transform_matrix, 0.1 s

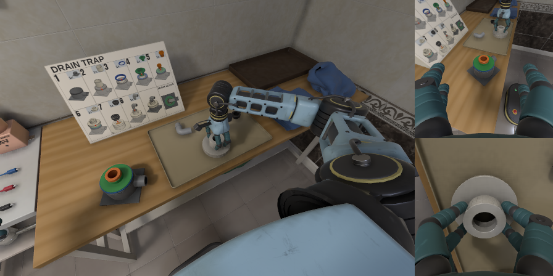R 451 -292 848, 0 0 -100, 99 -11 0, 48, tips 18 -31 131, 19 33 131, -19 32 131, -19 -30 131. L 430 272 1049, 24 -85 -47, -96 -27 0, 112, tips 19 66 131, 19 -66 131, -19 -66 131, -19 66 131. Base. Head -32 52. Camera 117 -39 1389, 53 -33 -78, -53 -85 0
right matrix: 0.114 0.993 0.000 0.451 0.993 -0.114 -0.004 -0.292 -0.004 0.000 -1.000 0.848; gripper: 0.048; thumb: 0.018 -0.031 0.131; index: 0.019 0.033 0.131; middle: -0.019 0.032 0.131; ring: -0.019 -0.030 0.131
left matrix: 0.124 -0.964 0.235 0.430 -0.454 -0.266 -0.850 0.272 0.882 -0.001 -0.471 1.049; gripper: 0.112; thumb: 0.019 0.066 0.131; index: 0.019 -0.066 0.131; middle: -0.019 -0.066 0.131; ring: -0.019 0.066 0.131
base: 0.000 0.000 0.000
head: -0.554 0.901

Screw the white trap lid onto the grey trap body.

right matrix: 0.114 0.993 0.000 0.451 0.993 -0.114 -0.004 -0.292 -0.004 0.000 -1.000 0.849; gripper: 0.041; thumb: 0.018 -0.026 0.130; index: 0.019 0.028 0.130; middle: -0.019 0.025 0.130; ring: -0.019 -0.023 0.130
left matrix: 0.125 -0.964 0.235 0.430 -0.454 -0.266 -0.850 0.272 0.882 -0.001 -0.471 1.049
